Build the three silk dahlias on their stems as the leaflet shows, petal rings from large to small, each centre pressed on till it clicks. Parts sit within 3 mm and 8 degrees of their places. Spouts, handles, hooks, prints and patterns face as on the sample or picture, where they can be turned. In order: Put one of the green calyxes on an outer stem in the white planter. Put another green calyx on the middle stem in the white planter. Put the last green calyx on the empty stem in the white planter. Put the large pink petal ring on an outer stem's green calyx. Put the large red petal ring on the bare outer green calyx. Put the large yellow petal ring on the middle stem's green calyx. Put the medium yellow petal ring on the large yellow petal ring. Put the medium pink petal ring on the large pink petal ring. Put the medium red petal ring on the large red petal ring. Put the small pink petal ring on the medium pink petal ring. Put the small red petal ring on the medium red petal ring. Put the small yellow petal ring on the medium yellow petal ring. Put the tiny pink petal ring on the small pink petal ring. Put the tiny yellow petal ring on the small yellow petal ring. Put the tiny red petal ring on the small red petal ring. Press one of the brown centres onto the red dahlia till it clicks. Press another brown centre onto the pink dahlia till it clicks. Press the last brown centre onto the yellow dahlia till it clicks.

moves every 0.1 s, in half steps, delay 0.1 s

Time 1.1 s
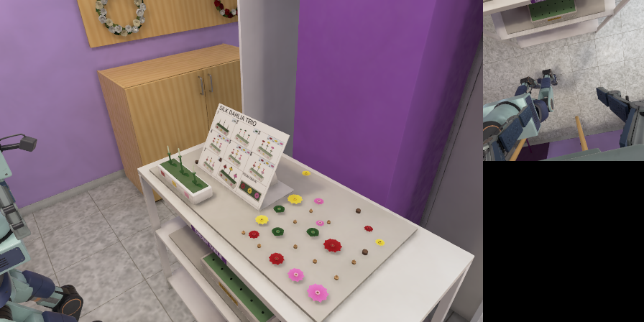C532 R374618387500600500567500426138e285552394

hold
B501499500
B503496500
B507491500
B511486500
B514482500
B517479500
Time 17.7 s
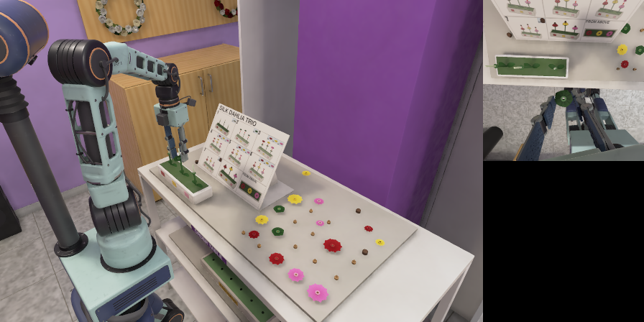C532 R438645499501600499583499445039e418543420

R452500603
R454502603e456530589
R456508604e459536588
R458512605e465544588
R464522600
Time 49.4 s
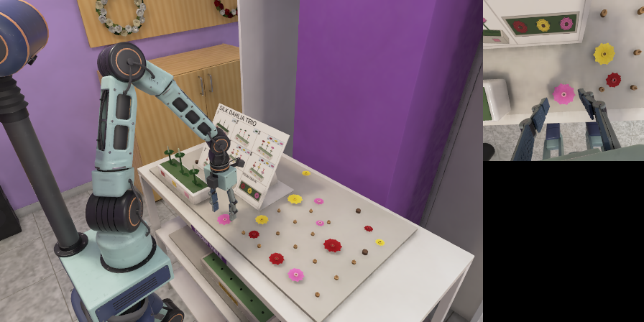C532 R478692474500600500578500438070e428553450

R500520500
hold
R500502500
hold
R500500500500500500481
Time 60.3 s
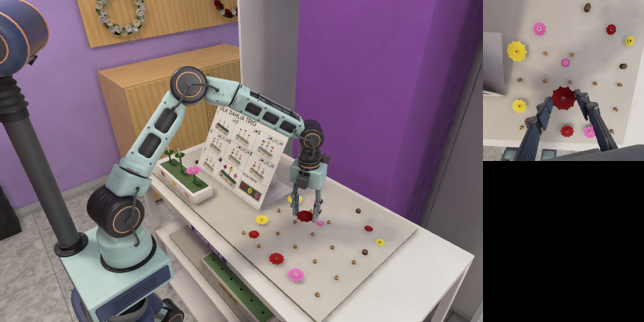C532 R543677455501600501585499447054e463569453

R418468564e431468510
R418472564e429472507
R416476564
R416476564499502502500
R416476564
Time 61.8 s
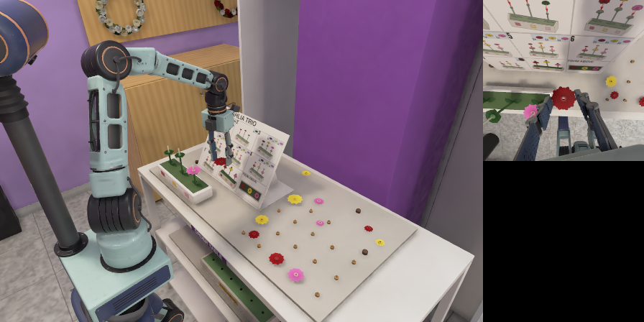C532 R473655508500600500584500446054e418552448

R415478565
R416482564500500500500
R416486564
R413490565
R413496565e466522532
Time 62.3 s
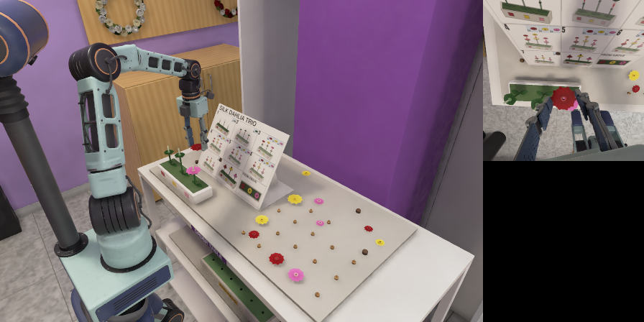C532 R452650524500600500584500446054e409554452

R413504565e463526537
R413510565
R417520560
R422526555
R438528543
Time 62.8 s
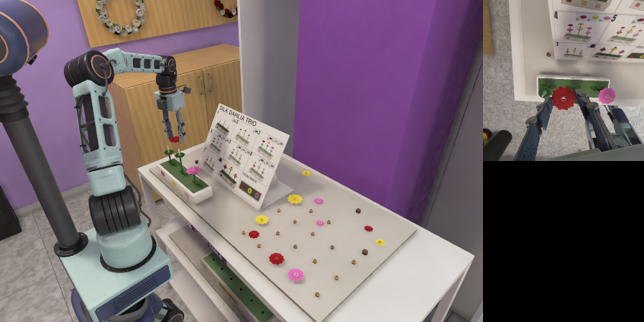C532 R428650542500600499584499446054e400561462

R458526530
R479516515
hold
hold
hold
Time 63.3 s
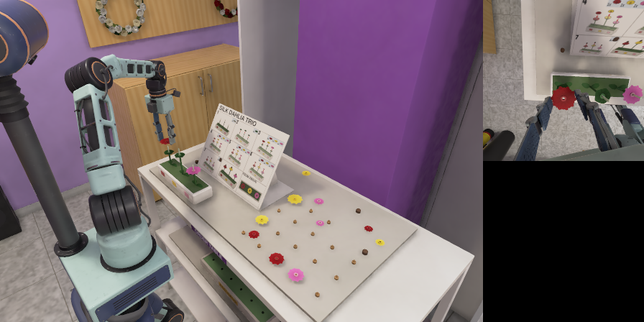C532 R415657550500600500584500446054e396566467

hold
hold
R499512502
R499524504
R499528502
R500522500
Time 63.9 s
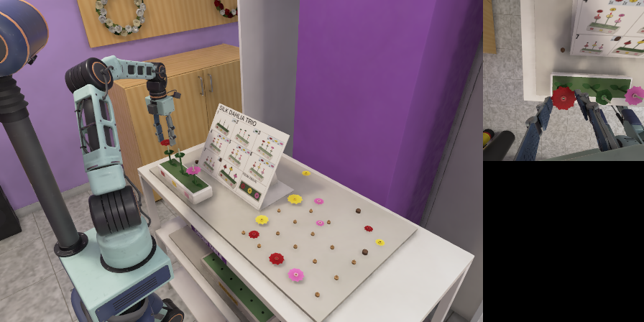C532 R415659550500600500584500446054e396567467

R500512500
hold
hold
hold
R500514500
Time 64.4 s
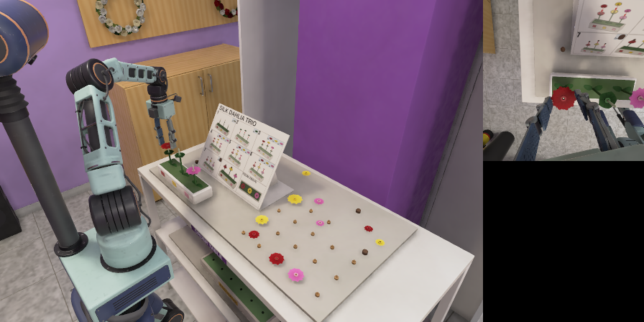C532 R415662550500600500584500446054e396568468

R500530500e490510506
R500530500
R500520500500500500512
R500510500
R500504500
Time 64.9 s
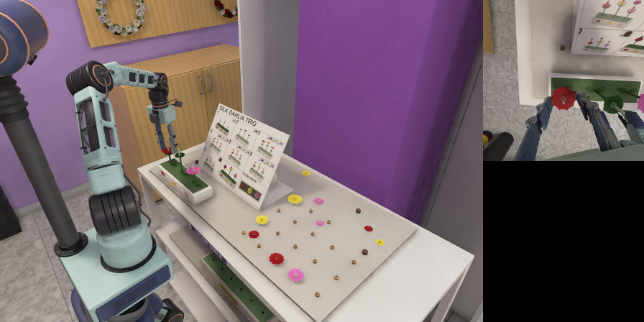C532 R416668550500600500584500446057e395570470

hold
R500496500
R500480500
R500462500
R500446500
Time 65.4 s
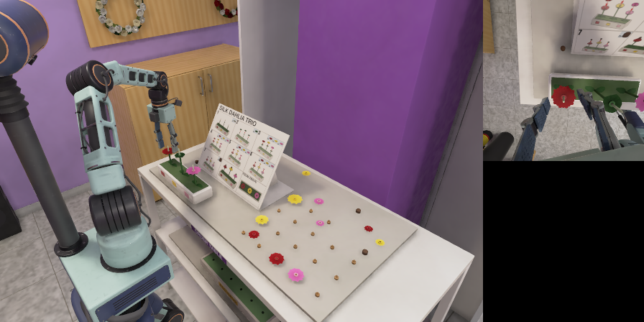C532 R415665550500600500584500446066e395569469

R507440496500500500504
R538450477
R573470456501496498500
R592484445502492499500e529466463
R593494441502490499500e531468463
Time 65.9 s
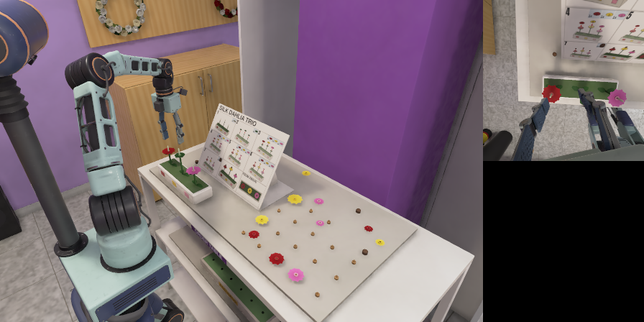C532 R424654546500600501585500447070e400563463

R593500441502488499500e534470466
R595500442503488497500e534472466
R594502439503486497500e534476466
R590504438503486497500e534480468
R591504436505486497500e534482468
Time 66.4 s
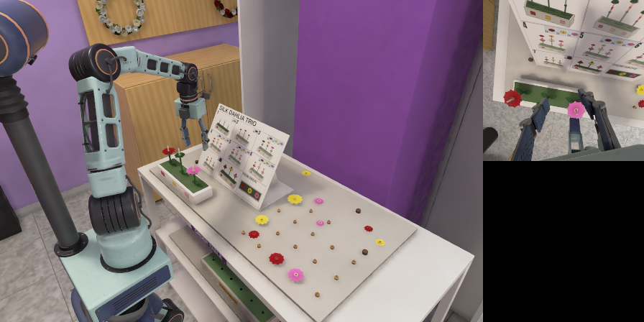C532 R450653529501600504591501457070e409554453

R589506434505484497500
R587508433505484497500
R585508433503486497500
R584512430503486497500
R584514430504484499500
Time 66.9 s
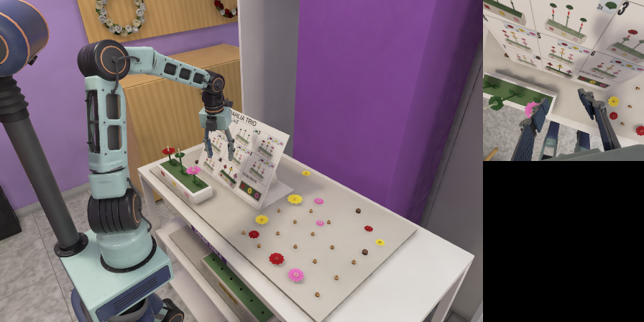C532 R475655511502600510596501471070e419550444

R585516433504484499500
R589520436505484497500
R591522442505484497500e541510516
R593522449505486497500e549518524
R598526455505486497500e561524527
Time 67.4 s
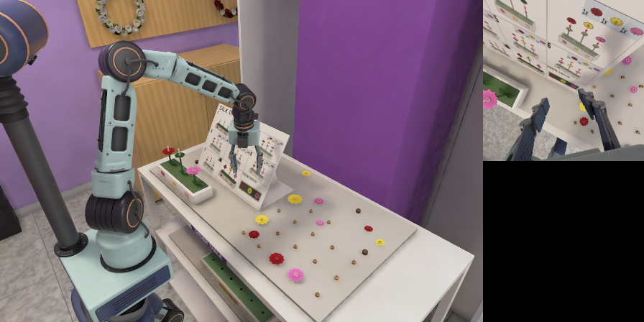C532 R499659493501599515599501486070e430550443

R601528460504486499500
R602532470504486499500
R600540483505486497500
R593550503505488497500
R582558525502490499500
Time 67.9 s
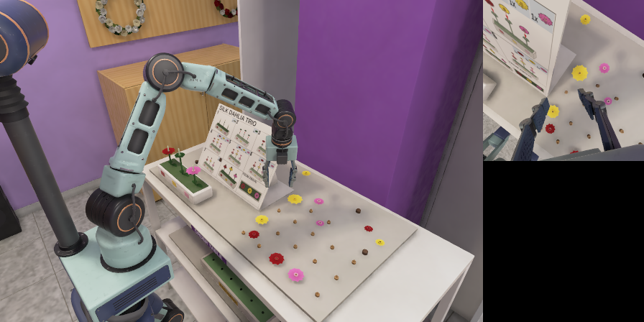C532 R529670484499598520600501500070e451560451

R563564551502492499500
R542566564
R526558555501498496500e527554537
R516544538
R507524521
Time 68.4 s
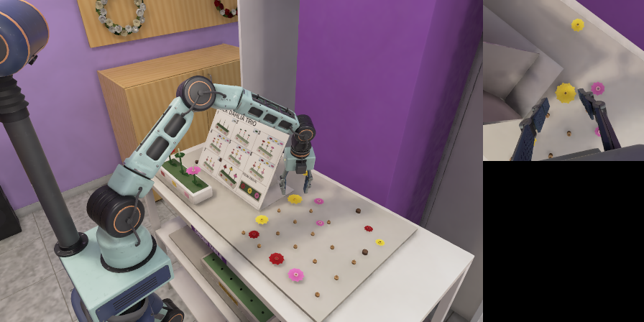C532 R543687496498598521600501506070e467578460

hold
hold
hold
R500518500
R501534498
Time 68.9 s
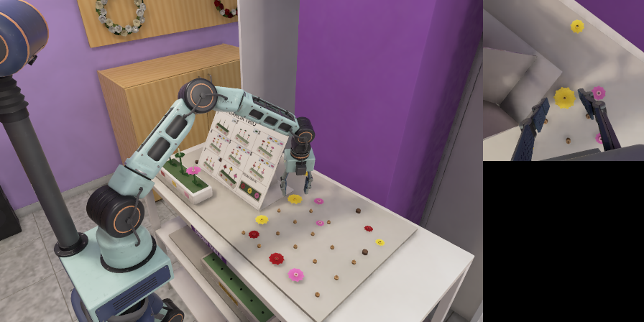C532 R543689498499598521600500506070e468580461

R501534498
R500520500
hold
R500502500
hold
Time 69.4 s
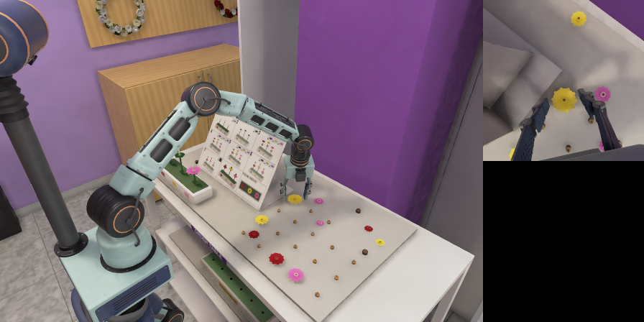C532 R543695498499598521600500506070e470583462

R500500500500498500481
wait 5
R500500500500500500496
hold
hold
hold
hold
R500484500
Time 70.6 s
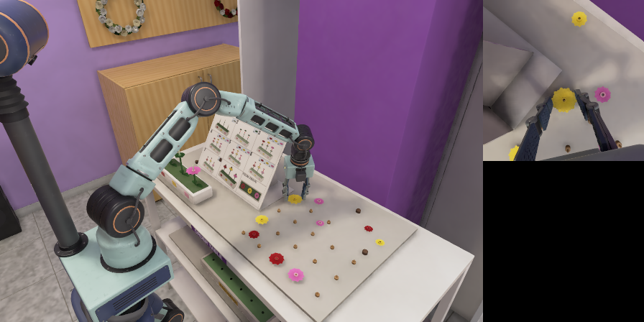C532 R543695498499598521600500507054e470583462

R499466498
R487448480500502500500
R475436462500504500500
R463430448500508500500e452438472
R450432442499512502500e442436469
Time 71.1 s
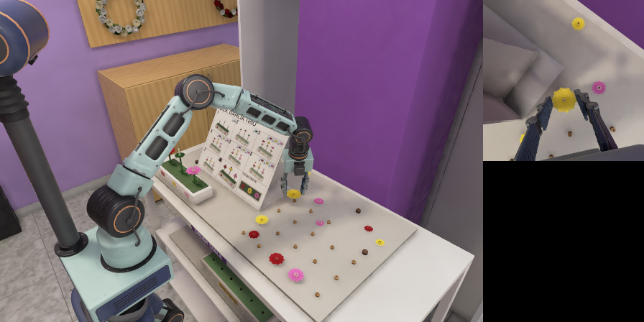C532 R541684493500598522600499505054e465575458

R435438449499514502500
R426442459498514501500
R414448482497514503500
R407456505497516503500
R404466525498516501500
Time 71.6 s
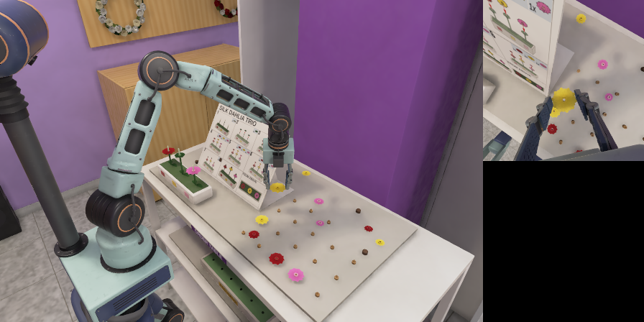C532 R523667482502598522600499492054e446557447

R406472538499516502500
R410474547499516502500e437476472
R413476552499518502500
R411478556499518502500
R412478554499516502500
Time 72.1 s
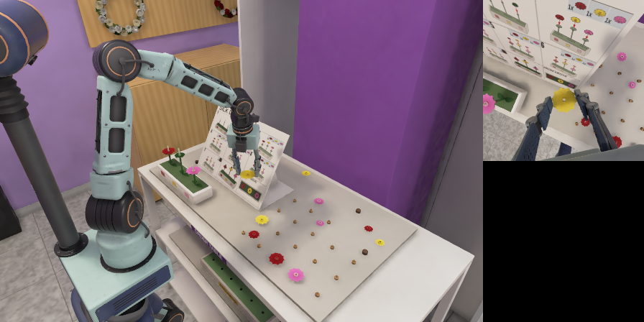C532 R497659492505598520597500476054e427548438

R414480555500516500500
R412480556500518500500
R412480554499518502500
R412480554501516502500
R412482554501516502500e474500503
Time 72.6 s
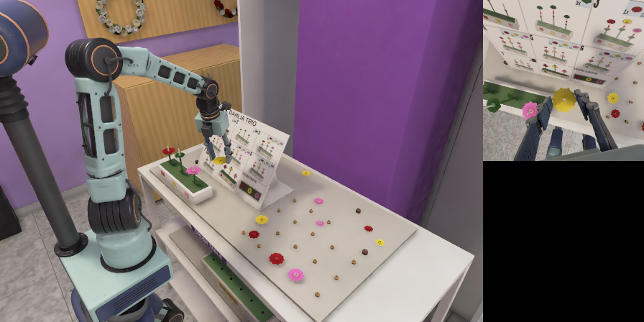C532 R475654506509598519593499462054e419546431

R412482554500516500500
R410484556500514500500
R412486554500512500500
R413488550501510502500
R416492547501506502500
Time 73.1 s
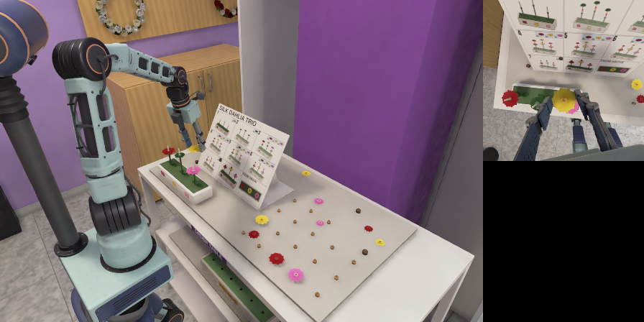C532 R450649521511598517586499449054e412546434

R431498539
R451504528
R475504514
hold
hold
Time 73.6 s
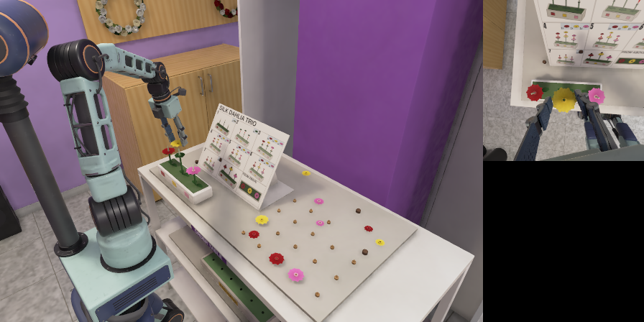C532 R432648531511598517584500446054e406548438

hold
R500514500
R499524502
R499526502
R500520500e489504509
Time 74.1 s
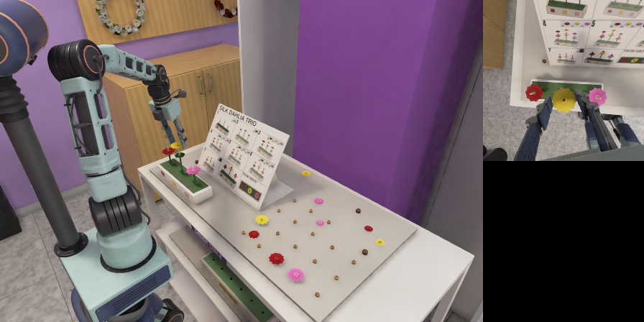C532 R431651531511598517584500446054e406549439

R501512498
hold
hold
hold
R500516500
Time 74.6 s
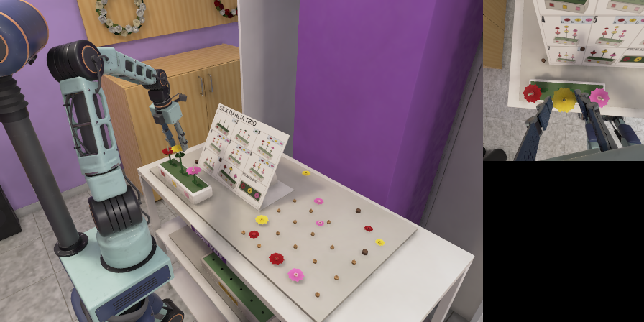C532 R431654531511598517584500446054e404549441

R500530500
R500530500
R500520500501500498512
R500510500
R500504500500500500500
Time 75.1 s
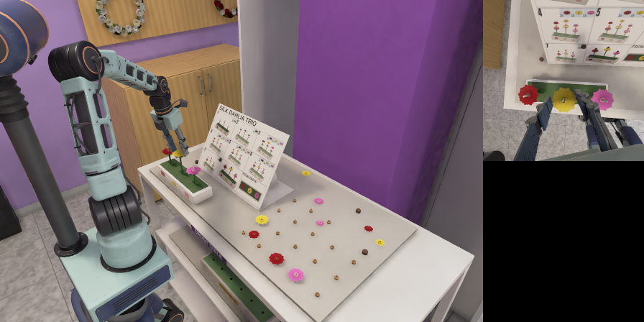C532 R432660531511598518584500446055e403550443

R500500500
R500496500
R500480500
R500462500
R500446500
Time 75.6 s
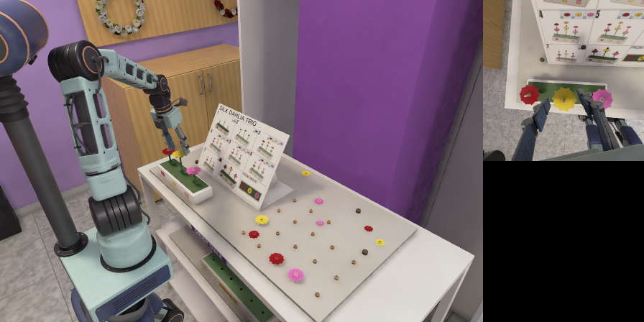C532 R432657531511598518584500446066e404550442

R505438497500500500494
R531440478
R559452454498500501500
R577478439495500503500
R582504436495500505500
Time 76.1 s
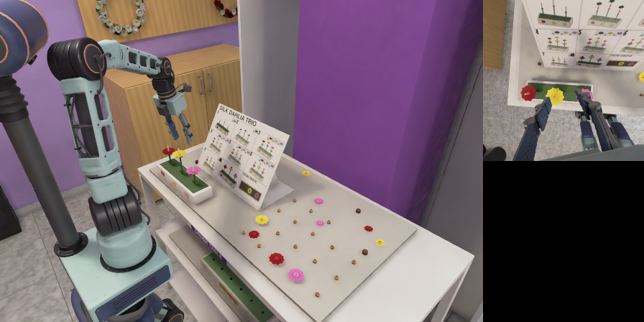C532 R440643524510598517584500446060e410546433

R582528438495500505500
R579542439493500502500
R574550442493500502500
R574554442493500502500e505508526
R574554442493500504500
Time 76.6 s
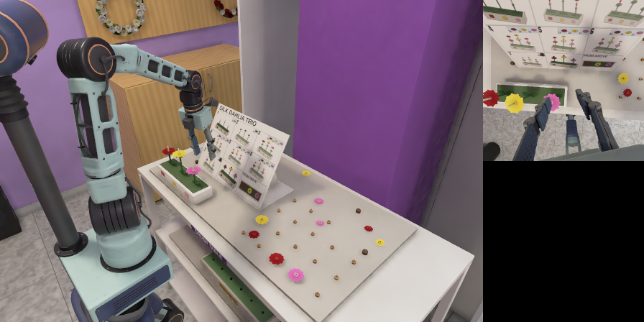C532 R462652508507599512584501446060e416545430

R572554443493500504500
R574554442493502502500
R577552441495500503500
R577550441495500503500
R577550441493500502500
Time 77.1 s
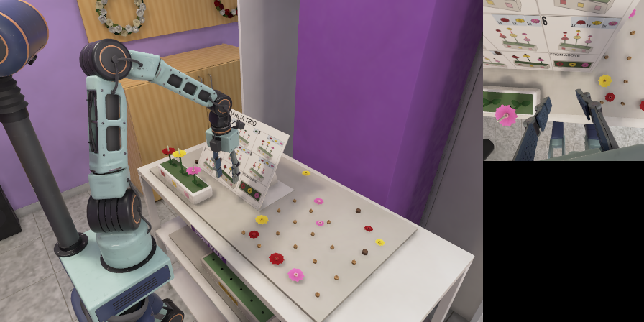C532 R483667491502600506584501446060e421549441

R574552442493500502500
R574552444496500501500
R571554445496500501500
R567554448e557534535
R553548461
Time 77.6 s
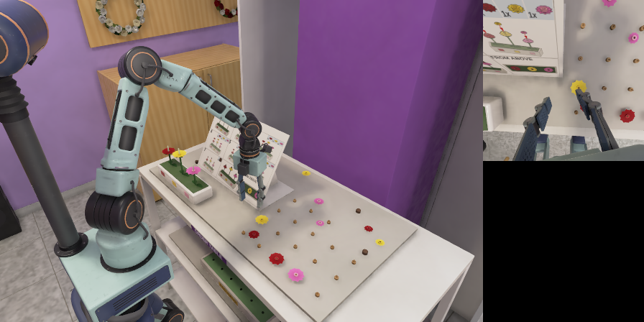C532 R504682476500600501584501446060e436556453

R537536471
R519518485
hold
hold
R498500501
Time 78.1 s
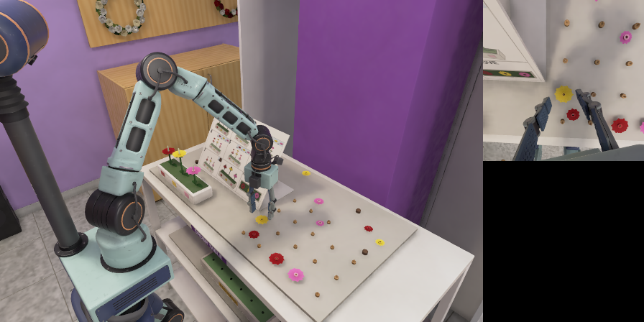C532 R511689470500600501584500446060e445561456

hold
hold
R500518500
R502534499498500501500
R502532499
R502520501
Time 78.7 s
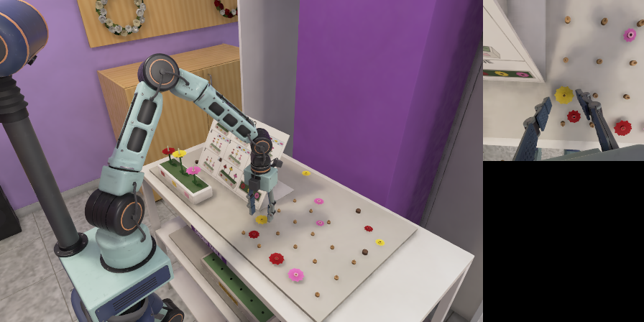C532 R511692470500600500584500446060e446563458

hold
hold
R500500500
R500500500501500498480
hold
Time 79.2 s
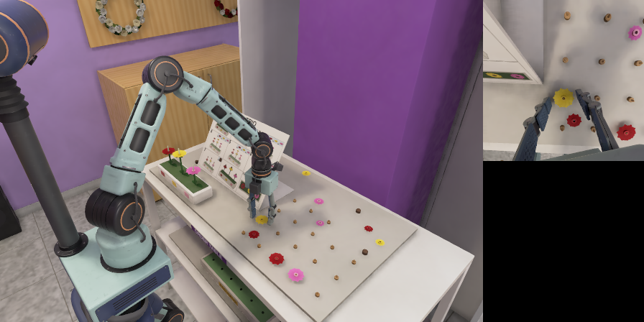C532 R511695470500600500584500446060e448565459

hold
hold
hold
hold
R500500500500500500495
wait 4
R500484500
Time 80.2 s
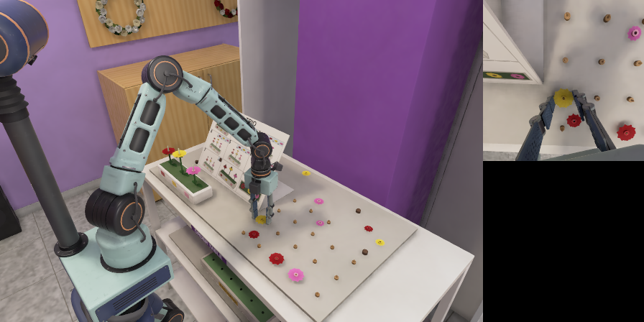C532 R511695470501600500584499446044e447564459

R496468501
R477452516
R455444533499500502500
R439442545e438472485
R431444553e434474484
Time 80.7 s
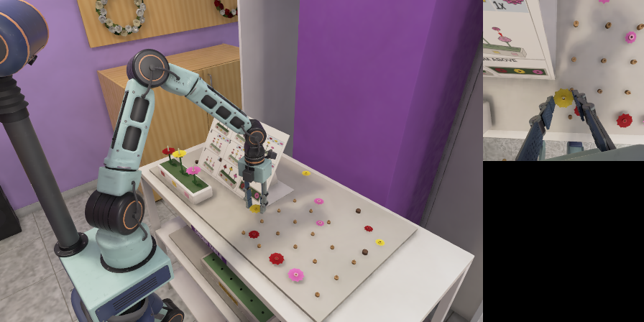C532 R504684475500600500584500446044e440559455

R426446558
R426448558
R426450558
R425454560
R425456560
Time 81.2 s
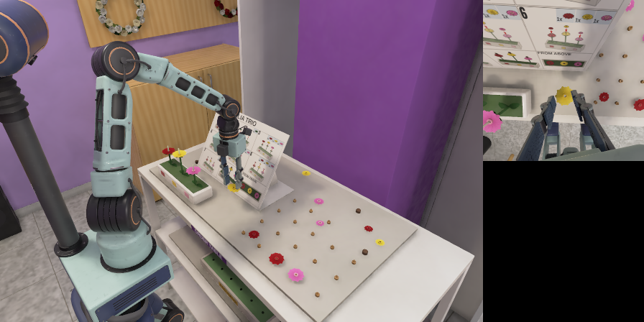C532 R486670489501600500584499446039e424552448

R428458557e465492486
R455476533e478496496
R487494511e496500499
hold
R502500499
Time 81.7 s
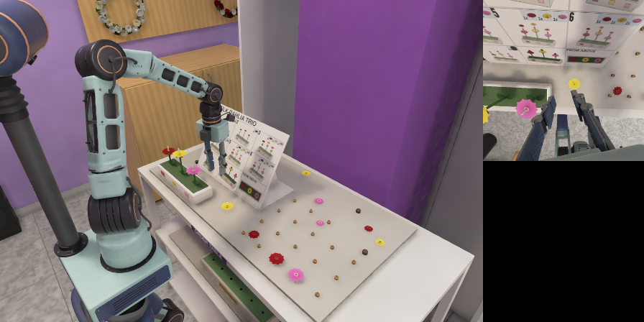C532 R472662500500600500584500446039e417550445

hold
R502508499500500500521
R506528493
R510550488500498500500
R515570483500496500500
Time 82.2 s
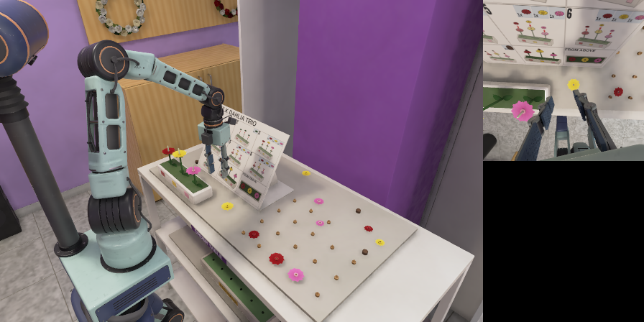C532 R472666499500600500584500446054e418551446

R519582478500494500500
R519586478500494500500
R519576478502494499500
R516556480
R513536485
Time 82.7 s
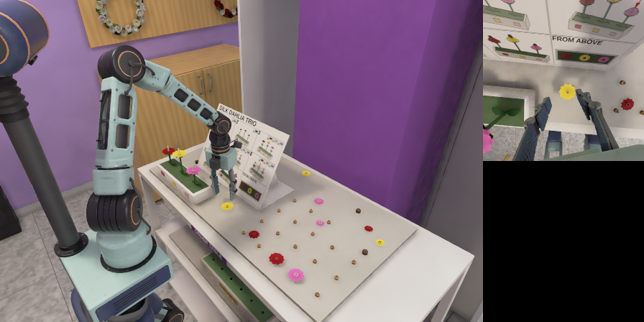C532 R478687494500600500587500451060e424557456

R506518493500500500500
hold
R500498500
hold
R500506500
